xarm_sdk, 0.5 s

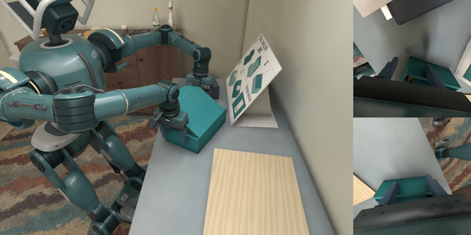R 421 63 55, 0 12 -99, -100 1 0, 70. L 408 326 53, 1 -21 -98, 100 1 1, 70. Base. Camera 756 -532 632, -38 72 -58, 89 45 -4
right.set_servo_cartesian([421.5, 63.3, 55.3, 179.8, 7.1, -90.6])
right.set_gripper_position(542)
left.set_servo_cartesian([408.3, 325.6, 52.8, 179.3, 12.3, 90.3])
left.set_gripper_position(541)
base.move(0.0, 0.0, 0.0)

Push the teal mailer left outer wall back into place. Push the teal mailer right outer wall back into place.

right.set_servo_cartesian([456.8, 91.6, 55.4, 180.0, 7.3, -74.1])
left.set_servo_cartesian([371.8, 339.9, 52.5, 179.6, 12.4, 106.3])
base.move(-0.3, 0.2, 0.0)
